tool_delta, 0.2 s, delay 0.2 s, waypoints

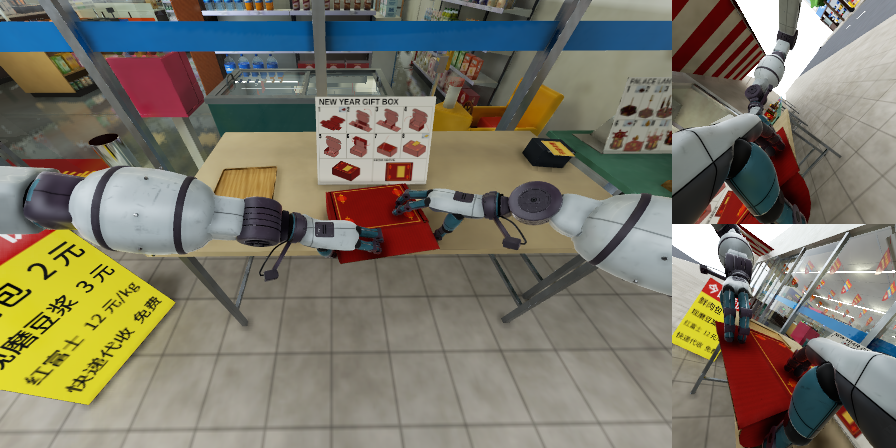R 232 472 426, -35 91 22, -78 -41 47, 107, tips 21 -1 154, 30 126 154, 5 128 153. L 46 477 339, 39 86 32, -92 39 7, 101, tips 21 3 153, 30 -119 155, 6 -119 154. Base. Head 0 48. Camera 1345, 0 74 67, 100 0 0

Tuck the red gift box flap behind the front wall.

R499497507504501500485t500500500i500495501m500492501 L501502506500500500499t500499500i501502500m500501500 B500500500
